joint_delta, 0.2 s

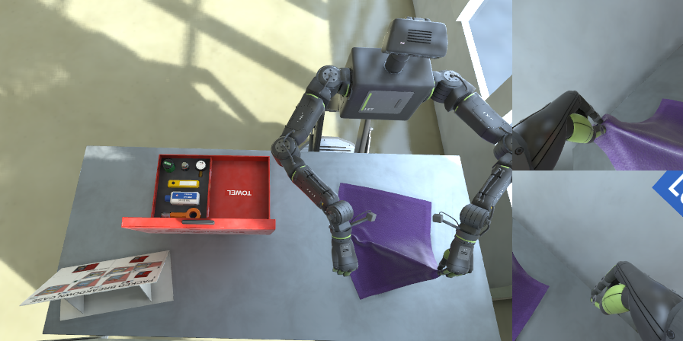R joints 80 32 -66 73 54 -58 29, 700 -164 1057, 24 6 -97, 95 21 24, 0, tips 14 41 124, 17 51 126, 6 43 69, -10 41 61, -21 40 55. L joints 99 33 -100 74 68 -44 42, 696 158 1056, 24 -5 -97, -95 20 -24, 0, tips 15 -38 125, 16 -54 126, 7 -45 63, -10 -43 56, -22 -42 51. Torso joints 432. Base. Camera 882 -476 2278, -40 0 -92, -3 100 2

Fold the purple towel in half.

R500498500495501502498500t501505498i500497499m500500500r500500500l500500500 L501509500519490495513500t505462480i508536479m500500500r500500500l501501501 B506500500
